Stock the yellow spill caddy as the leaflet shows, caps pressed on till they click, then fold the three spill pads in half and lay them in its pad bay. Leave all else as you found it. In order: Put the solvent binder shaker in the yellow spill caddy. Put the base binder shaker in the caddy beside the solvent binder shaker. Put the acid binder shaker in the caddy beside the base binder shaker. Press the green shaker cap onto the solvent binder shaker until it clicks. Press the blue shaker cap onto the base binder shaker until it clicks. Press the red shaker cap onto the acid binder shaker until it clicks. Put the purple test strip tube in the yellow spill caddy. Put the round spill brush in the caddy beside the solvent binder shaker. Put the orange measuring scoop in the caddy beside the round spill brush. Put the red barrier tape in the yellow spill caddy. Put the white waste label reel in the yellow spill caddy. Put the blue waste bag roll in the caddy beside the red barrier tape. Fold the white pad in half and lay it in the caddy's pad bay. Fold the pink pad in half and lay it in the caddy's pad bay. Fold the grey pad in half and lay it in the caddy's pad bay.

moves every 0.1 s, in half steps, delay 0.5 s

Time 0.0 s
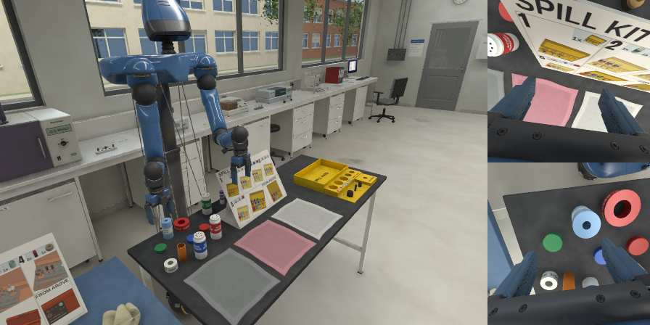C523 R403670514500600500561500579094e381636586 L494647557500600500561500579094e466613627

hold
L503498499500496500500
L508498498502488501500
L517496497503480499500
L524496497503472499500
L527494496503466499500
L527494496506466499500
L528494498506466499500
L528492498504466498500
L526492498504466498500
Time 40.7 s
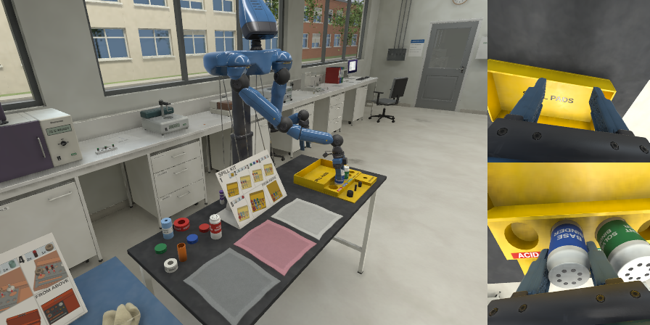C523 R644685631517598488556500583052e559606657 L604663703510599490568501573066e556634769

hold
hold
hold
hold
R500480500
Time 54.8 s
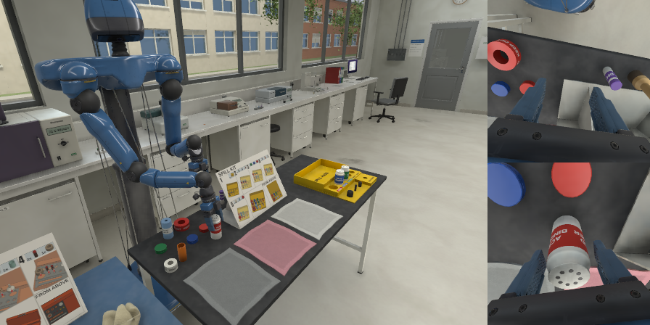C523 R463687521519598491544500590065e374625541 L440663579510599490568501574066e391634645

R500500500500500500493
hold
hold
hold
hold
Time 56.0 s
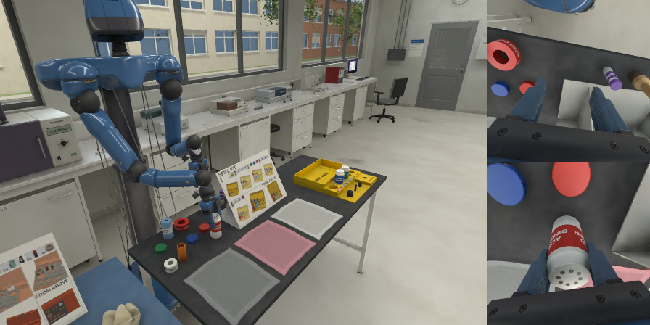C523 R463684521519598491544500590052e373625541 L440663579510599490568501574066e391634645

R448452482502506501500
R428474477500508500500
R412488473500508500500
R406494471499506502500
R407496470499508502500
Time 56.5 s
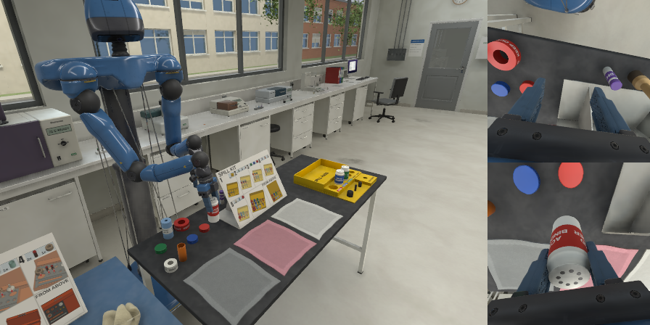C523 R461661520519598491544500590052e374624541 L440663579510599490568501574069e391634645

R407496470500508500500
R407496470500508500500 L498500499
R406496471499508502500 L490502485500504500500
R406496471499508502500 L479506468502506501500
R407496470500508500500 L468510447502510501500
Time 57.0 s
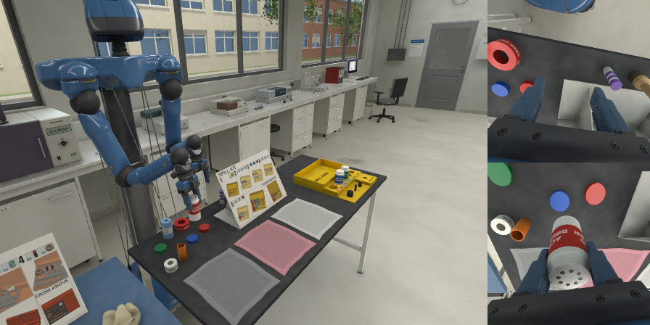C523 R439656513518598490549499587052e361631541 L440663579510599490568501574069e391634645

R407496470500508500500 L459512431502514501500
R407498470499508502500 L455512426503516502500
R406500471499508502500 L455512426503516502500
R405502473501510503500 L455514426501514503500
R405504476499512502500 L455514426501514503500
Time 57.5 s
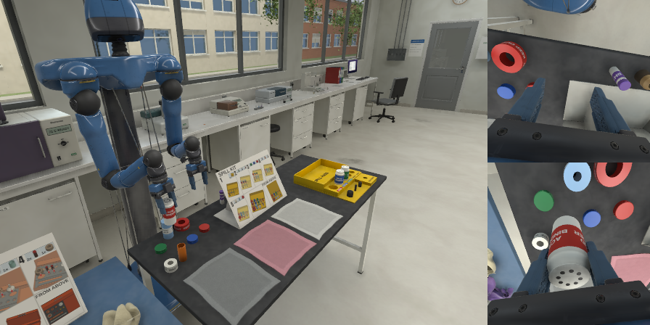C523 R413655505518598489556499583052e343635544 L437664574509599491570500571069e394635644

R404506478500514500500 L457512427501516503500
R404506479500514500500 L458512425501516503500
R404508478499514502500 L460512424502512504500
R408508480499514502500 L463512424503512502500
R425506482499510502500 L466510423503512502500
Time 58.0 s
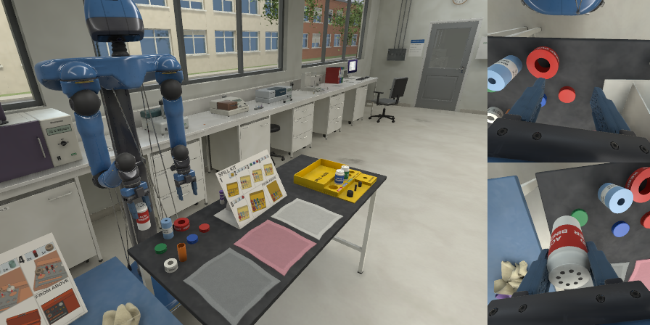C523 R387655497516598488563499578052e328636551 L425668553507599492579500561069e402636632

R447504488499508502500 L467510421505510503500
R472504493 L467510421504510505500
L467510421502512504500
L467510421503512502500
L469514425503510502500
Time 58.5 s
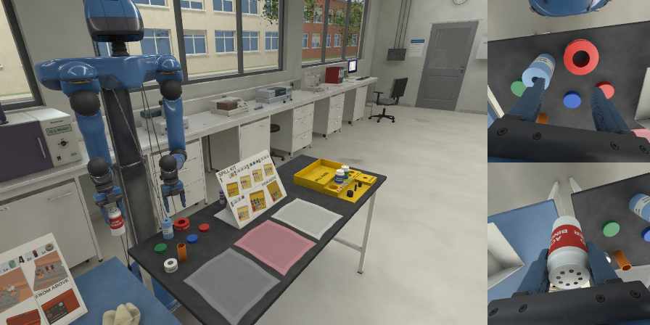C523 R362657492515598486572499569052e323635564 L413672532504600495587499550069e404635614

L476532438502506504500
L487548451501504503500
L494550467
L498540483
L500522493
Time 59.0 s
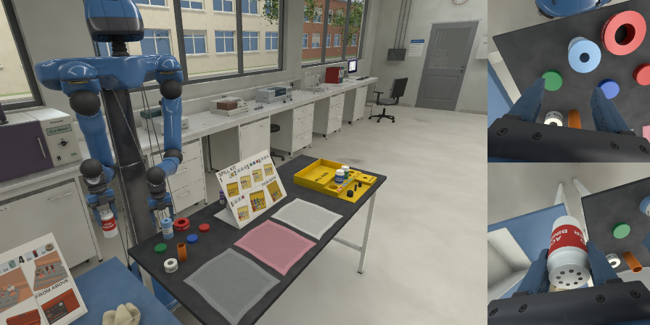C523 R357657490514598485574500568052e324635567 L404675510501600499592499540069e403628592

hold
L500500500
hold
L502502501
L502510501
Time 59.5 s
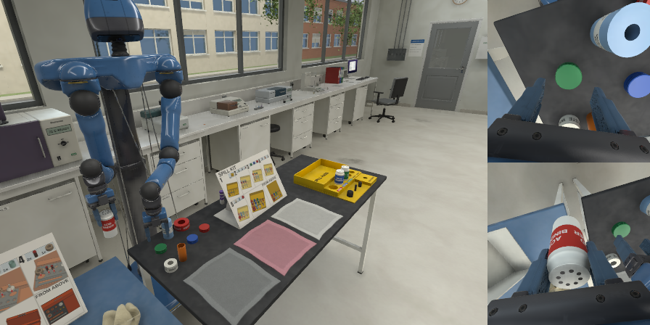C523 R357658490514598485574500568052e324635567 L401687500500600501593500538069e402621579

L499520502
L499532502
L500542500
L500546500
L500544500498500499500
L501536503
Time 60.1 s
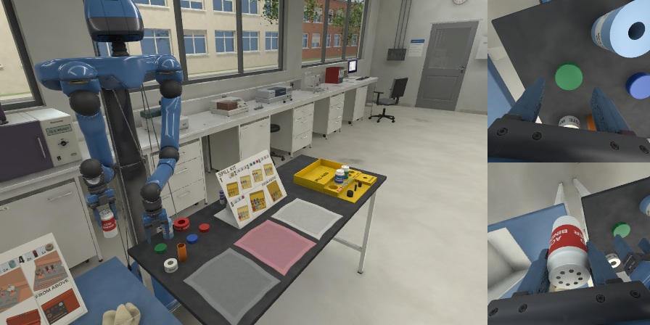C523 R357658490514598485574500568052e324635567 L401688499500600500593500538069e402621579

L501524503
L500512500
L500502500
hold
hold
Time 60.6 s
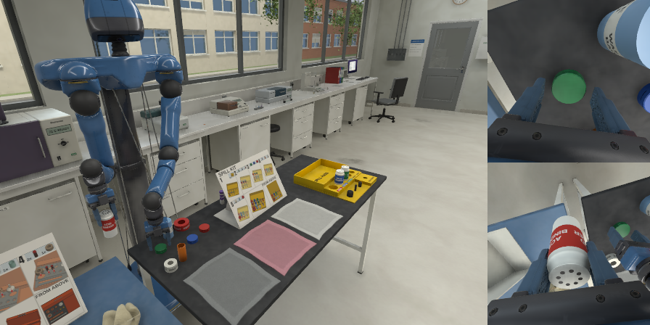C523 R357657490514598485574500568052e324635567 L401699499500600500593500538069e402620577

L500500500500500500460
L500500500500500500460
L500498500500500500460
hold
L499500502500500500460
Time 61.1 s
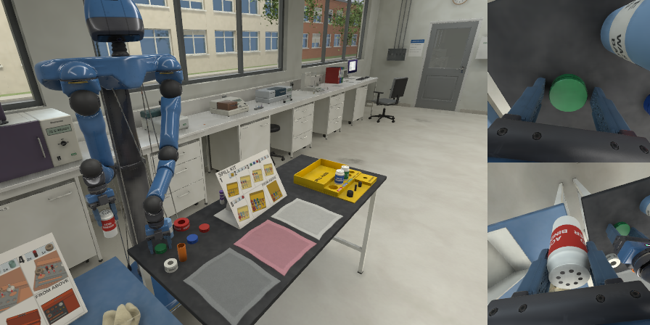C523 R357658490514598485574500568052e324635567 L401703500500600500593500538069e402619576

L499500502500500500490
L499500502500500500490
L500500500500500500490
hold
hold
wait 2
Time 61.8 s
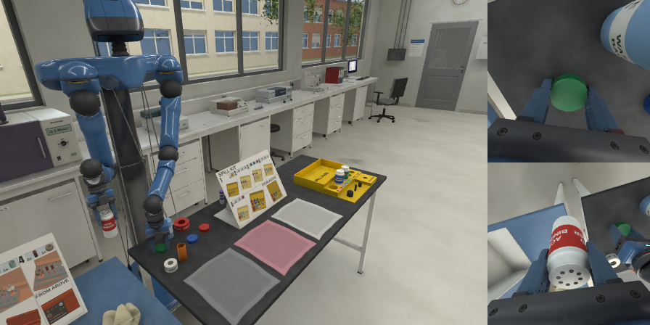C523 R357657490514598485574500568052e324635567 L401702500500600500593500538050e402619576

hold
L500480500
L500456500
L500430500
L501412503
L502408508
L505418515
L515438534503494499500
L525458553503490499500
L534478573500488500500
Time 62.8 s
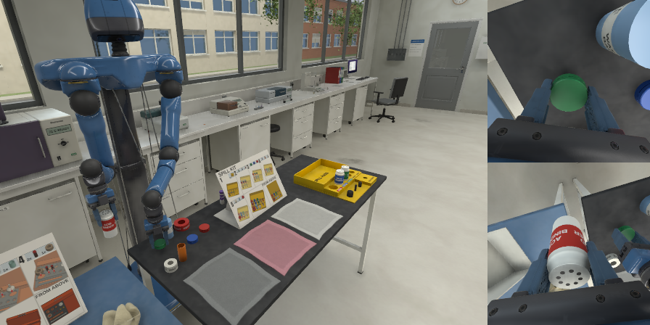C523 R357658490514598485574500568052e324635567 L401693499500600499593500538050e402621579

L542488584500486500500
L543494589502486501500
R502496504 L543496589502486501500
R511498513500498500500 L542496588501486498500
R524498527500494500500 L542494588501486498500
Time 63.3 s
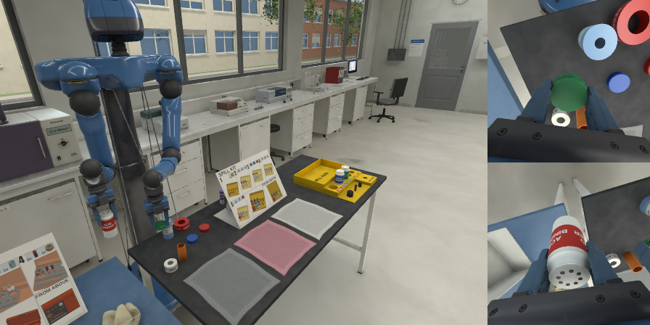C523 R357658490514598485574500568052e324635567 L404674507500600500591500541050e403626586

R540498543500492500500 L542494588503486499500
R553498556500490500500 L542496588502486501500
R558498561501488498500 L542496588500486500500
R557498562501488498500 L542494588501486498500
R559498562501488498500 L543494587501486498500
